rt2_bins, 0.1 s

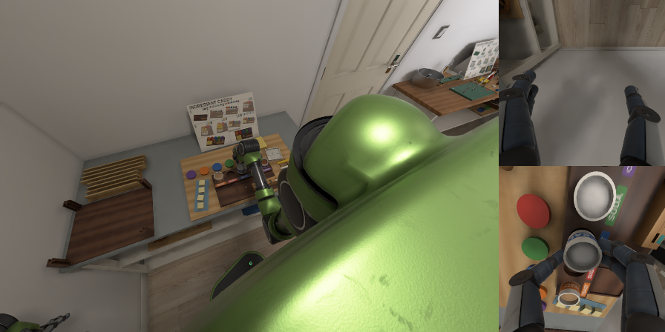R 496 -397 91, -1 0 -100, -99 10 1, 44, tips 0 -31 145, 12 30 147, -12 30 147. L 407 530 84, 11 8 -99, -86 50 -6, 126, tips 0 75 145, 12 -74 147, -12 -74 147. Base. Head -45 55. Camera 84 -50 871, 40 -40 -82, -70 -71 0

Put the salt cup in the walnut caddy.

0 128 128 126 126 128 128 196 128 128 128 128 128 128 128 128 128 128 128 128 128 128 128 0 128 128 128 128 128 128 128 128 128 128 128 128 128 128
